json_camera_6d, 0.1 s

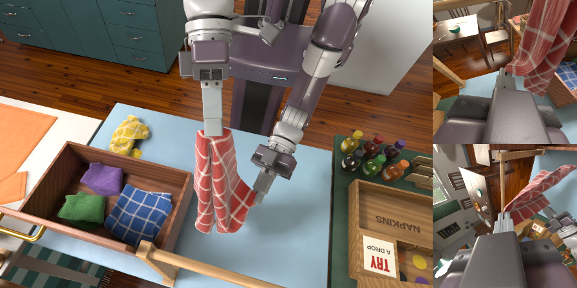R -4 -25 411, 4 97 22, -1 -22 98, 2. L 96 129 630, -46 88 -13, -79 -34 51, 2. Base. Camera 1657, 1 -55 -84
{"right": {"position": [-0.004, -0.025, 0.411], "rotation": [-0.999, 0.037, -0.001, -0.009, -0.222, 0.975], "gripper": 0.002}, "left": {"position": [0.096, 0.129, 0.630], "rotation": [-0.410, -0.334, -0.849, -0.789, -0.336, 0.514], "gripper": 0.002}, "base": [0.000, 0.000, 0.000]}

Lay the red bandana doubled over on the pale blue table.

{"right": {"position": [-0.004, -0.033, 0.418], "rotation": [-0.999, 0.045, 0.012, 0.001, -0.239, 0.971], "gripper": 0.000}, "left": {"position": [0.121, 0.119, 0.616], "rotation": [-0.541, -0.286, -0.791, -0.737, -0.291, 0.610], "gripper": 0.000}, "base": [0.000, 0.000, 0.000]}
